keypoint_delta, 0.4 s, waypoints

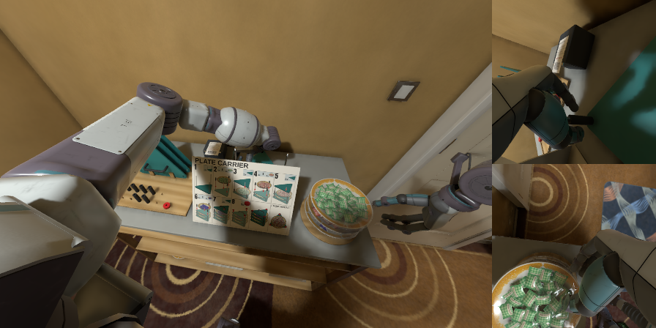R 460 500 268, -58 71 41, 59 71 -40, 48, tips 22 24 153, 30 92 155, 6 93 154. L -45 640 592, -34 86 -38, 78 3 -63, 17, tips 21 -32 153, 28 -84 155, 9 -56 79. Base. Head 22 46. Camera 708, 0 72 70, 100 0 0

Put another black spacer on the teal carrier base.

R500500500503503498498496501t500500500i500500500m500500500 L517373478457499529479499557t500500500i502500500m500501501 B500500500
